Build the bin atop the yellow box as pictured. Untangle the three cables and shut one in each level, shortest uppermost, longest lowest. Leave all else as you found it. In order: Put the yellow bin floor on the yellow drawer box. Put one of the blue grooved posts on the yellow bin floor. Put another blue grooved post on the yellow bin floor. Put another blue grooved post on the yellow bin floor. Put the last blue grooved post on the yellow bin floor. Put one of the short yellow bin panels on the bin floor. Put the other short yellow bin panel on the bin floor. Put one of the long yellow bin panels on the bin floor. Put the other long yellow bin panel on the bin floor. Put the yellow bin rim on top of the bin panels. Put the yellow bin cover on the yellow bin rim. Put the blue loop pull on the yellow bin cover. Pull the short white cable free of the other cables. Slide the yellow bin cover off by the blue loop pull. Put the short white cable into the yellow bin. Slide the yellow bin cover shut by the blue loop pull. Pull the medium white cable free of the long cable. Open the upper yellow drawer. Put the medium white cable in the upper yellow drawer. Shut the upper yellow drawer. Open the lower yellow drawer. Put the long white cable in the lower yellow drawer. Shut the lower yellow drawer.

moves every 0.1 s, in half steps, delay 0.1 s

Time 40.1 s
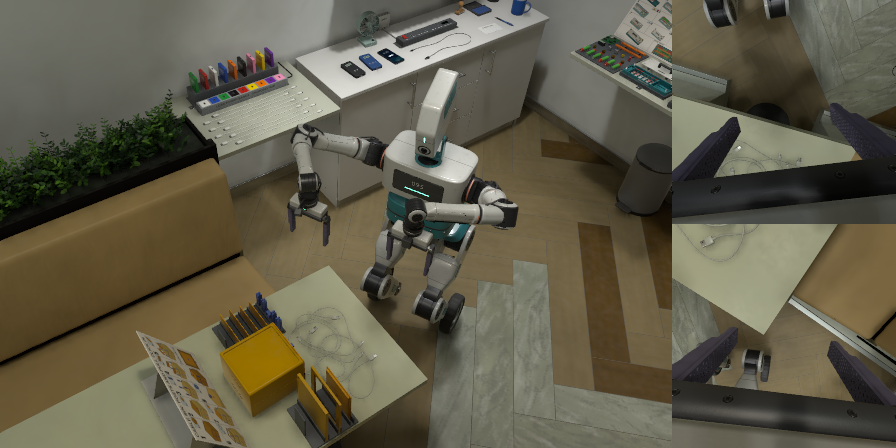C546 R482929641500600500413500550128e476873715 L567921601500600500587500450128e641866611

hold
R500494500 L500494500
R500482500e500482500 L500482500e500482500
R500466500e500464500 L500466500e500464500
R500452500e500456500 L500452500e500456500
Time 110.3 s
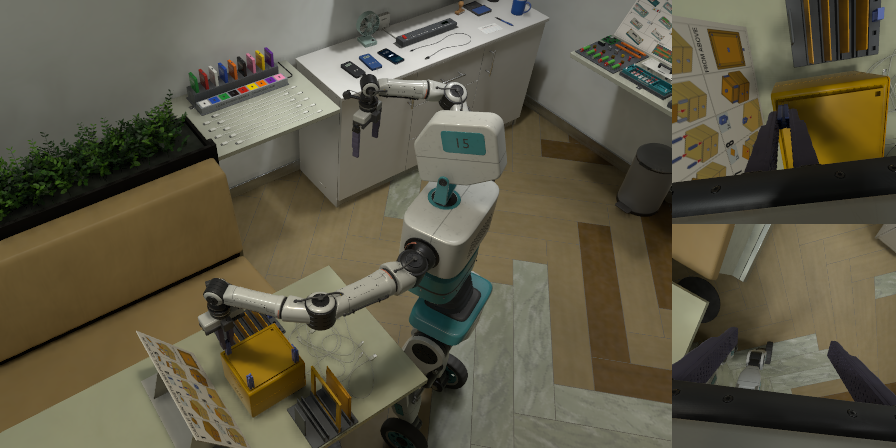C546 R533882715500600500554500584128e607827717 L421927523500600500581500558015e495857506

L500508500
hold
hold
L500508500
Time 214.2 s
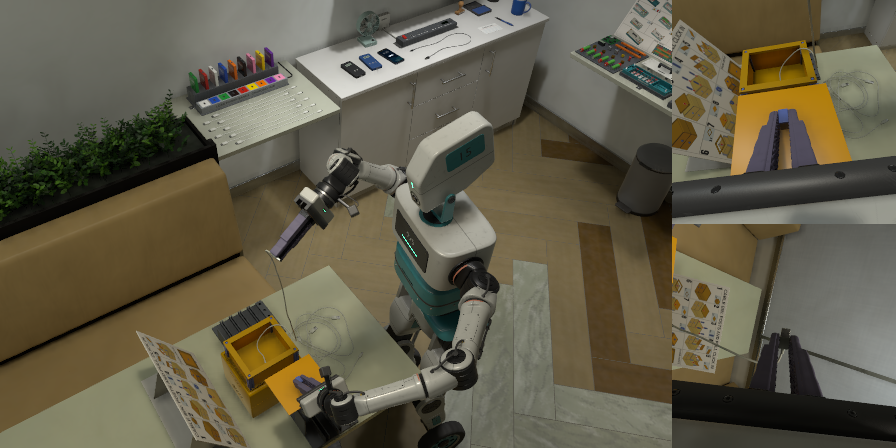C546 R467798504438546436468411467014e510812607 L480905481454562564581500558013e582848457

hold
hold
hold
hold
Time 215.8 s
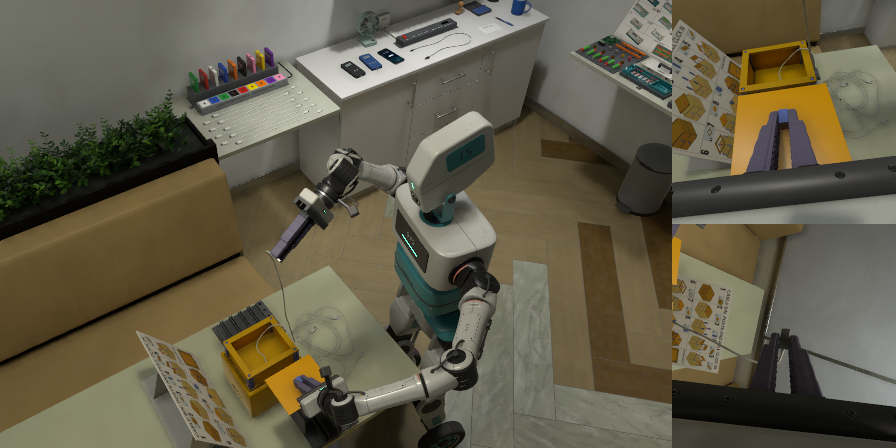C546 R467798504439547437467412466014e511812607 L480905481454562564581500558013e582848457

hold
hold
hold
R477458491489500511500
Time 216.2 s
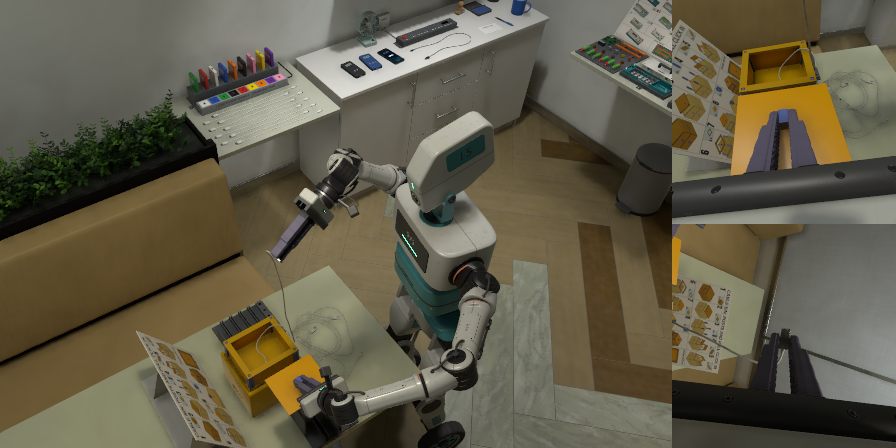C546 R467798504439547437467412466014e511812607 L480905481454562564581500558013e582848457

R453416481477500523500
R439410479470498527500
R434424478466496531500
R427446483462496535500
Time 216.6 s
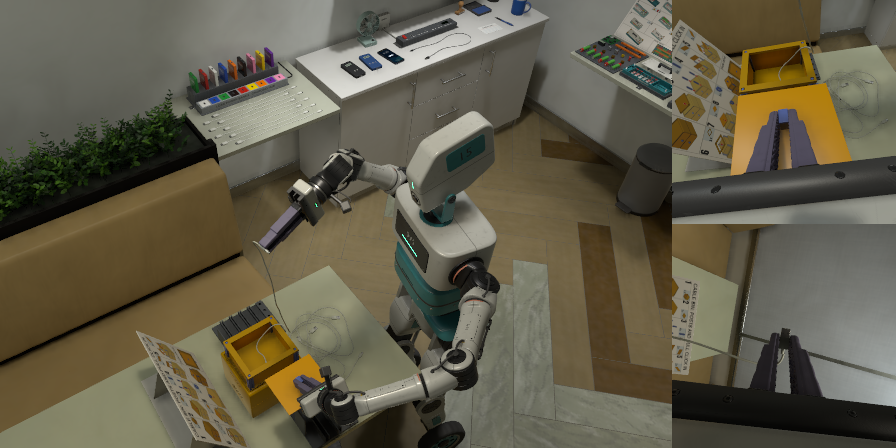C546 R459785501434531431479405478014e512812606 L480905481454562564581500558013e582848457

R427466486460494537500
R428480487462496535500
R431494490466496531500
R445530493484498515500e472542506
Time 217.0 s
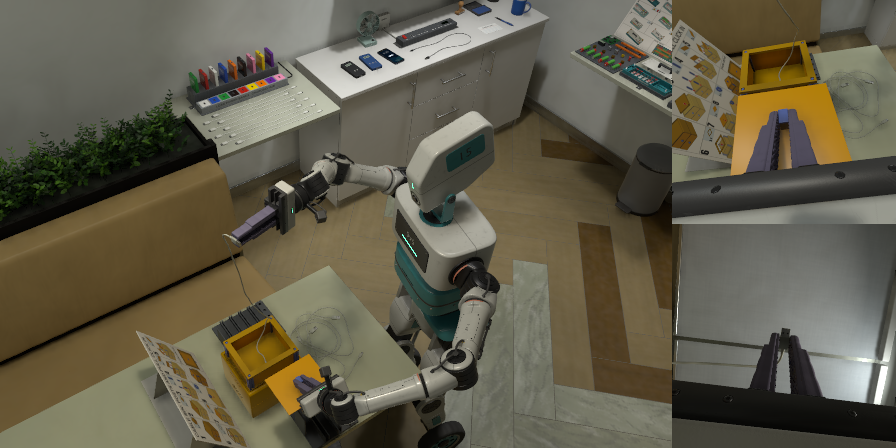C546 R443776498433493426504400506014e501821610 L480905481454562564581500558013e582848457

R459558498503502497500e484522507
R479542501507502493500
R493516501
hold
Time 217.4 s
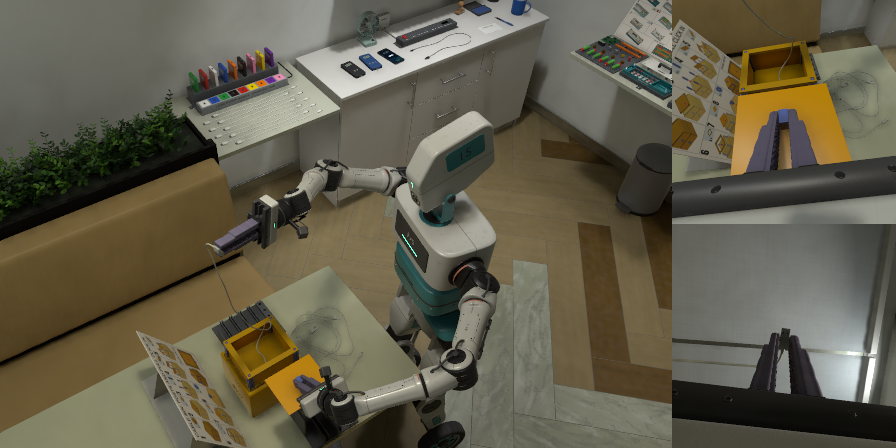C546 R434784497434487426508401510014e497827611 L480905481454562564581500558013e582848457

hold
hold
hold
hold
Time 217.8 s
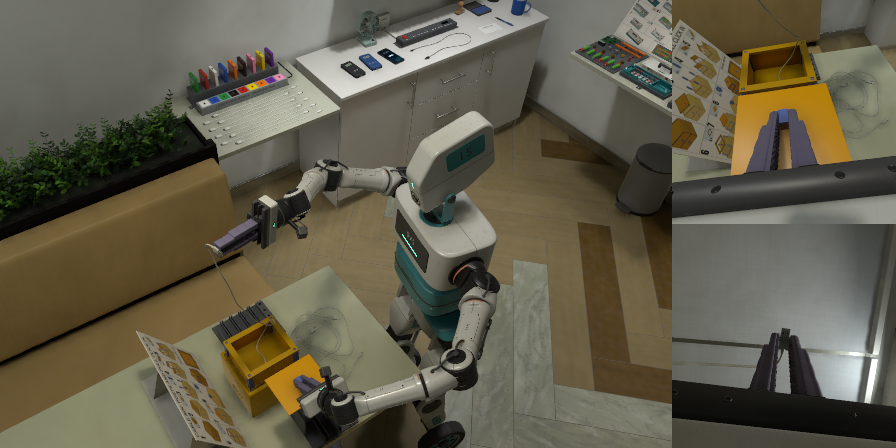C546 R434784497434487426508401510014e497827611 L480905481454562564581500558013e582848457

hold
hold
hold
hold
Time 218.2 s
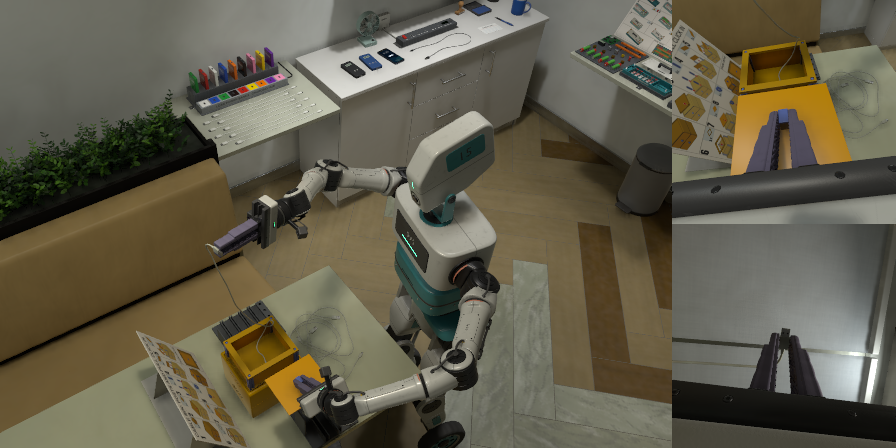C546 R434784497434487426508401510014e497827611 L480905481454562564581500558013e582848457

R496542496517502486500
R492582494531502472500
R497594497535502468500
R501594501535502468500
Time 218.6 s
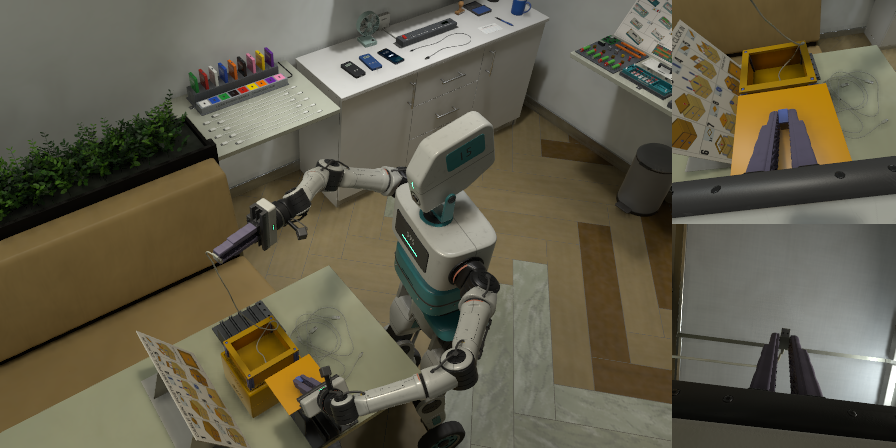C546 R433793497432502426498400499014e498826610 L480905481454562564581500558013e582848457

R507600510535502468500
R510602516533500470500
R507566513518500482500
R503524506
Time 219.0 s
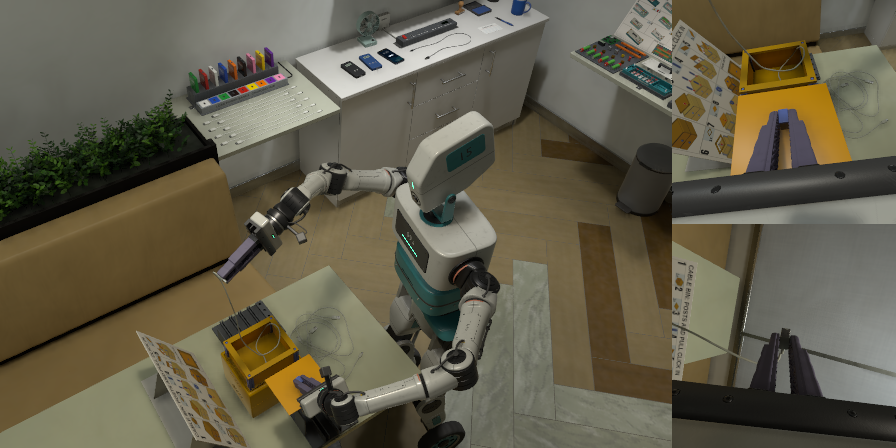C546 R434814498436536432475407474014e500826606 L480905481454562564581500558013e582848457

R501502501501500499500
hold
hold
hold
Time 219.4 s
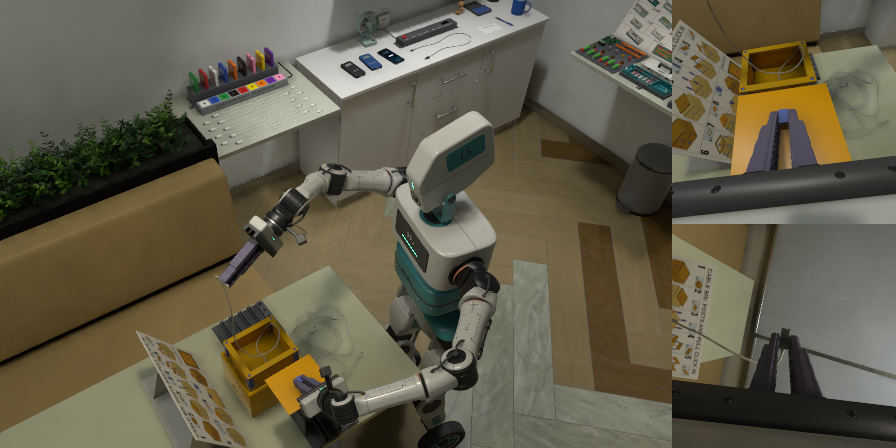C546 R434817499438540433472408471014e500826606 L480905481454562564581500558013e582848457

R499500501
hold
hold
R511510551516502485500
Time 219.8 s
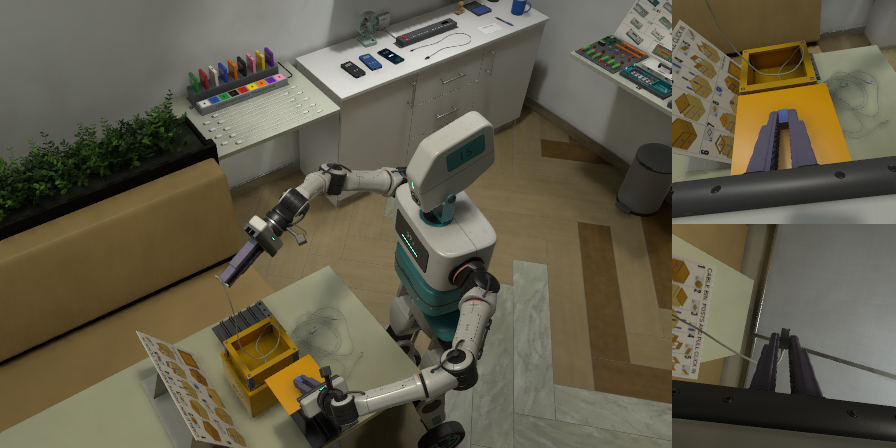C546 R434817499437540433473408471014e500826606 L480905481454562564581500558013e582848457

R524522601531504472500
R540530618534502469500
R550548605530500470500
R549574581526500475500
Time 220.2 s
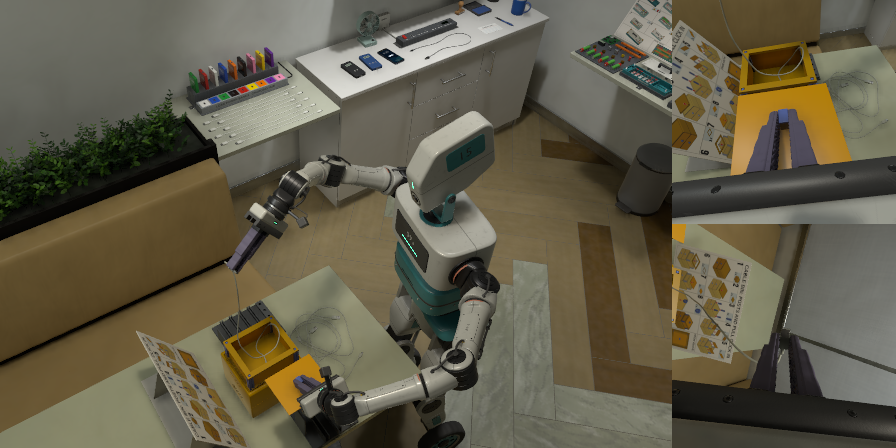C546 R439821516444559442459419458014e499822613 L480905481454562564581500558013e582848457

R541598555523500477500
R528614531524500476500
R515614513524498476500
R507574501516498485500
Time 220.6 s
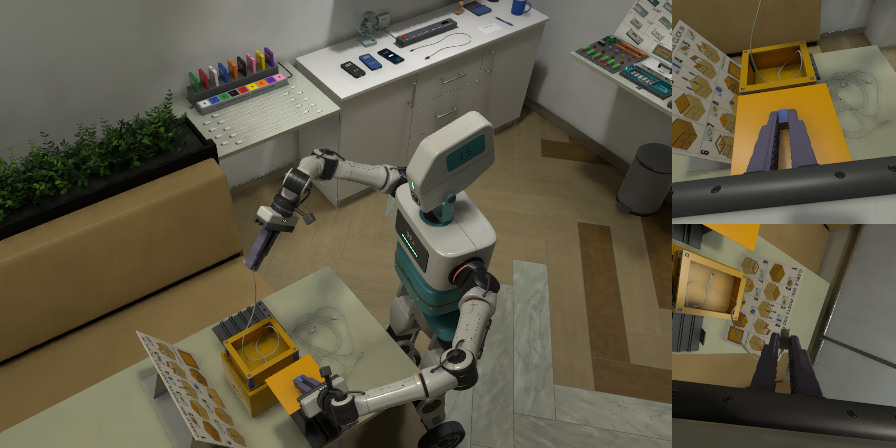C546 R447840529456577454446436445014e493827622 L480905481454562564581500558013e582848457

R503526500
hold
hold
hold
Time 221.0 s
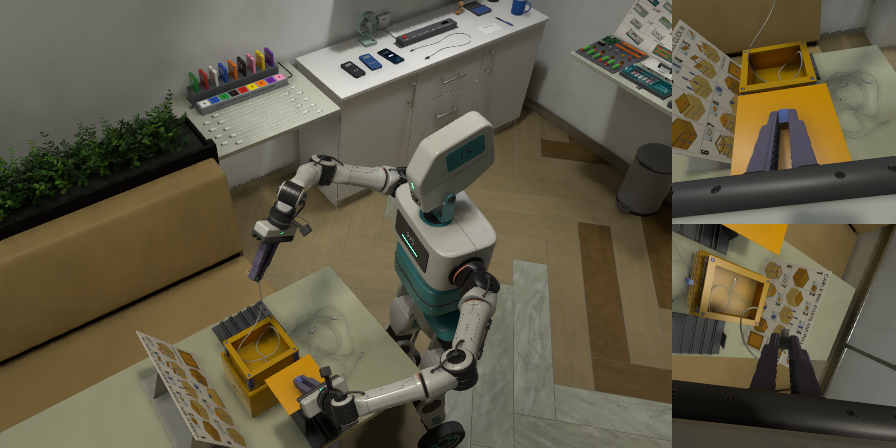C546 R448850529461583459442444440014e493830620 L480905481454562564581500558013e582848457

hold
hold
hold
R507502501
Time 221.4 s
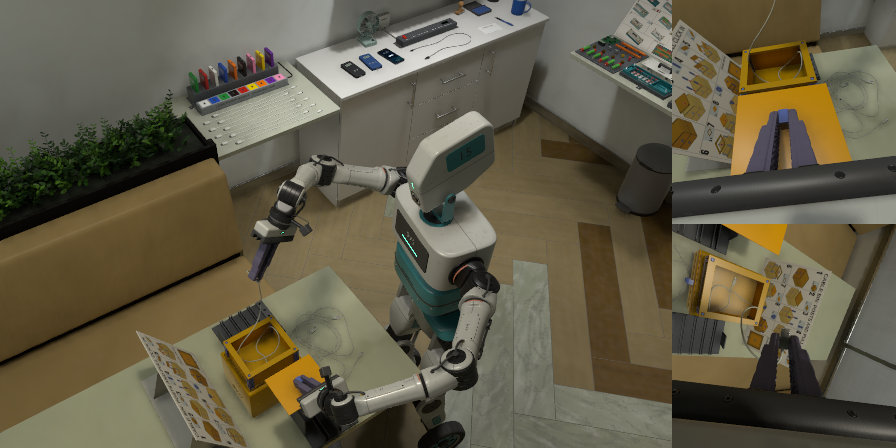C546 R448850529461583459442444440014e493830620 L480905481454562564581500558013e582848457

R542512506503500497500
R582524512506500494500
R596538509509500494500
R589554502507500493500
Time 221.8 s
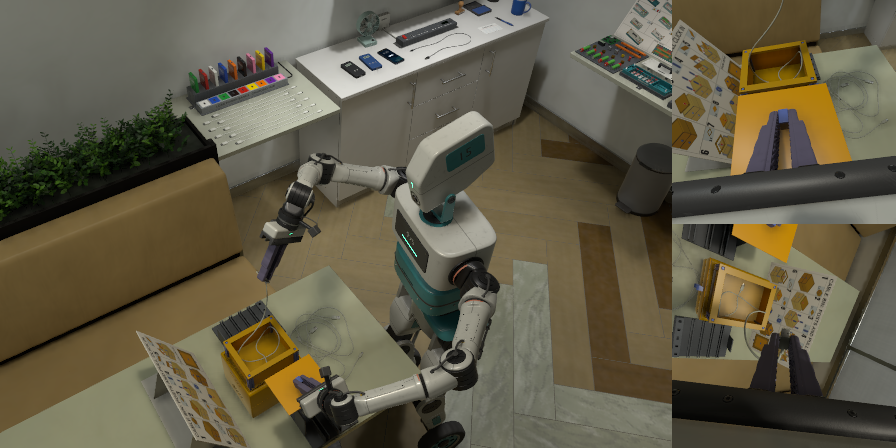C546 R457852530462584461442446440014e492830623 L480905481454562564581500558013e582848457

R566576493506500494500
R544592490e487532504
R524600490e486536508
R509596494e484544510
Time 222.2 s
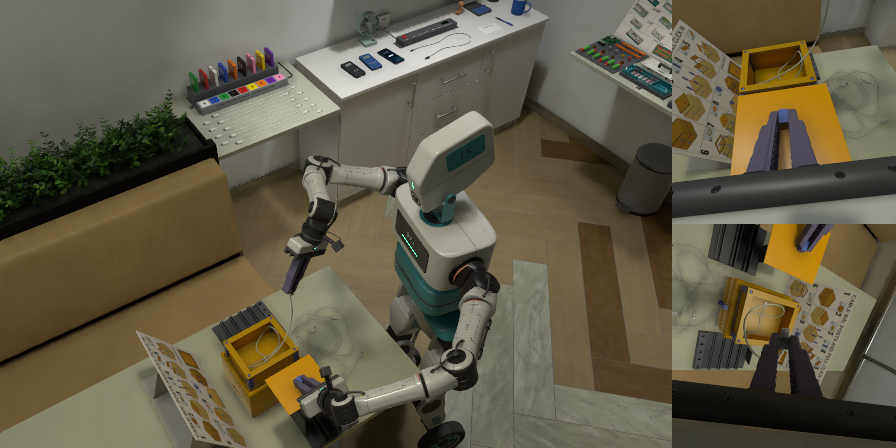C546 R472868529465586464440450438014e489835624 L480905481454562564581500558013e582848457

R503562497
hold
hold
hold
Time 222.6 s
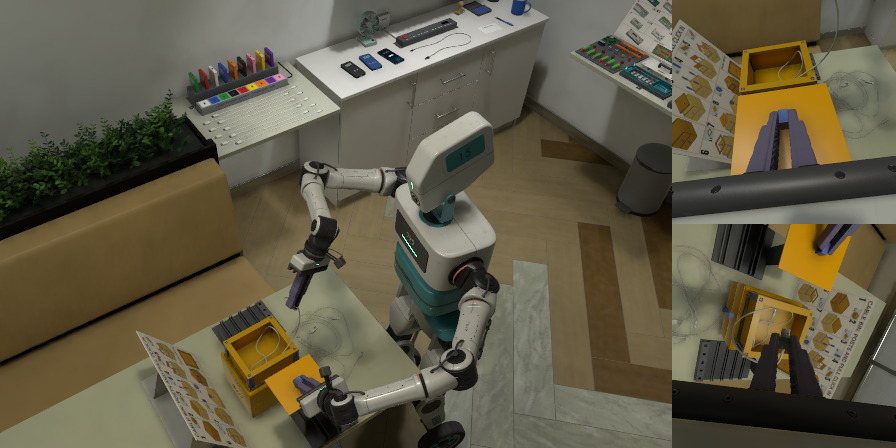C546 R473881528465587464440450438014e487841625 L480905481454562564581500558013e582848457

hold
hold
R456500481
R412500463
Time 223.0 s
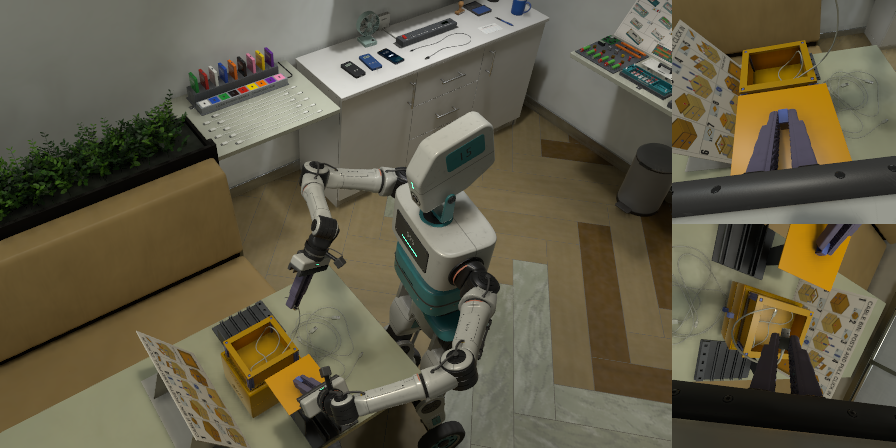C546 R473881528465587464440450438014e487841625 L480905481454562564581500558013e582848457

R396502457
R397502456
R404504457
R411510459
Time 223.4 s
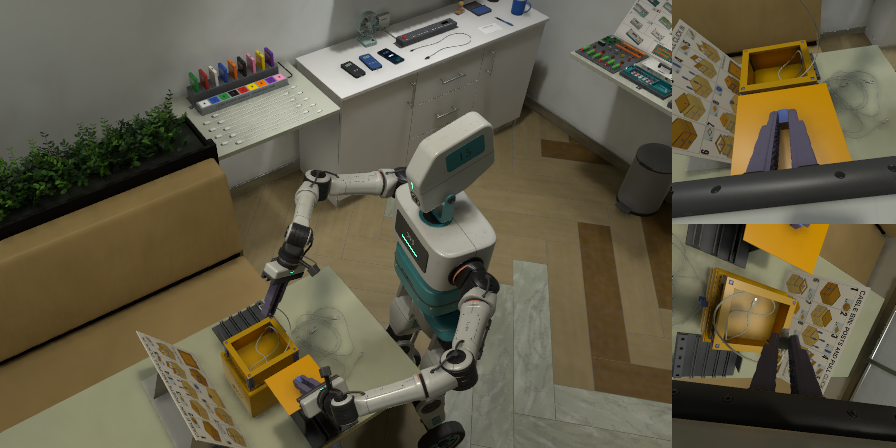C546 R450881519466587465439451437014e491843611 L480905481454562564581500558013e582848457

R418528460493500507500
R424550463486500514500
R442574473486502514500
R470596484
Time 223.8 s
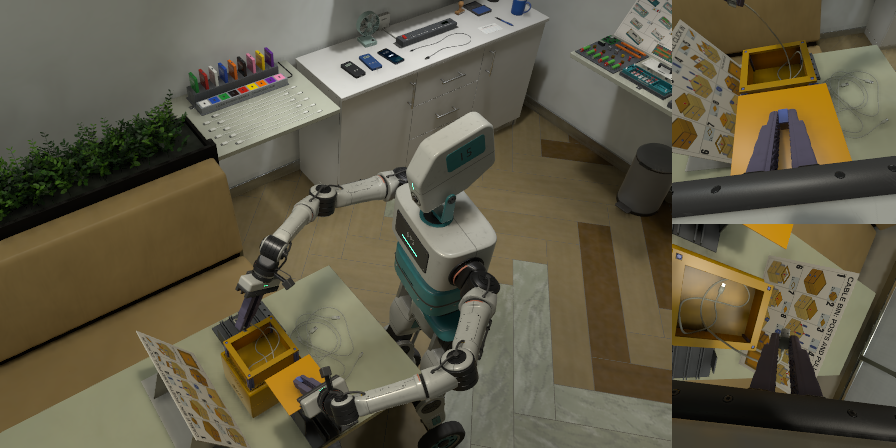C546 R435887511462584461442446440014e494847604 L480905480454562564581500558013e582848457

R490578493
R497536497
hold
R501500501
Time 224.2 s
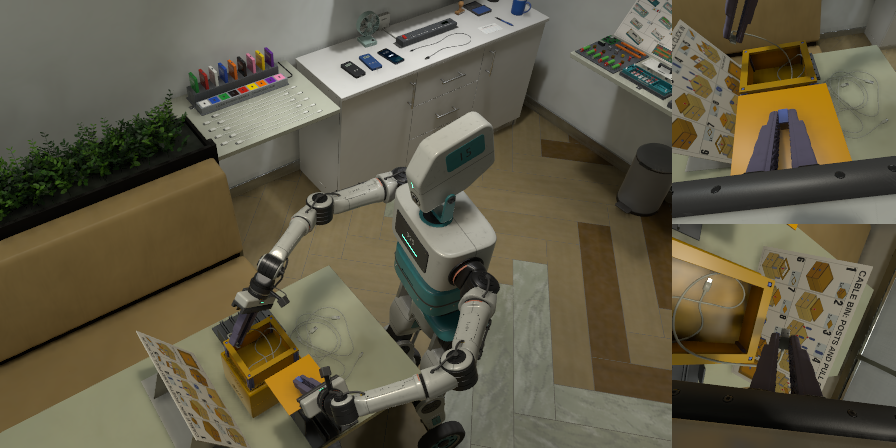C546 R431902509460581458443442442014e492856604 L480905481454562564581500558013e582848457

hold
hold
R521516499504498496500
R552540496511498489500
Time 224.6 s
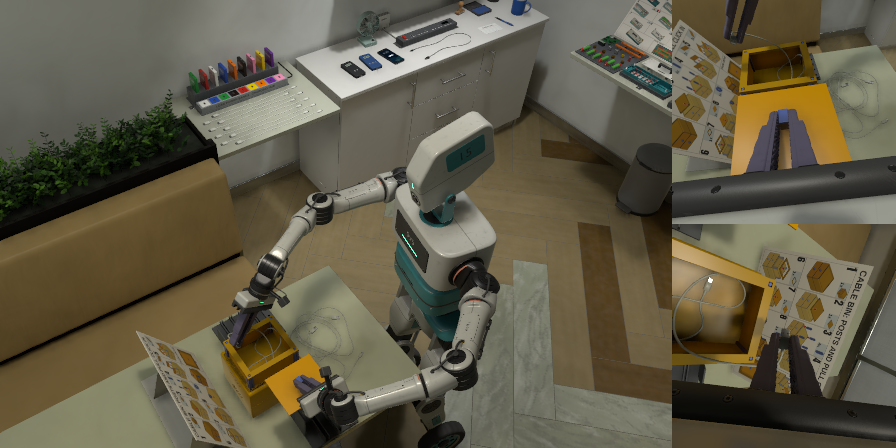C546 R431902509460581458443442442014e492856604 L480905481454562564581500558013e582848457

R566562499513500490500
R559574506509500494500
R541580513503500497500
R524576513
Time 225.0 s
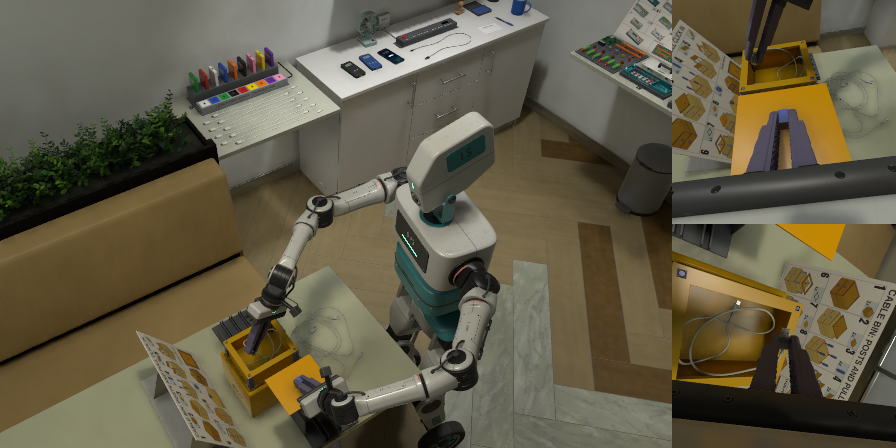C546 R443914509465586464440450438014e492860605 L480905480454562564581500558013e582848457

R517572509
R511568506
R506548503
hold
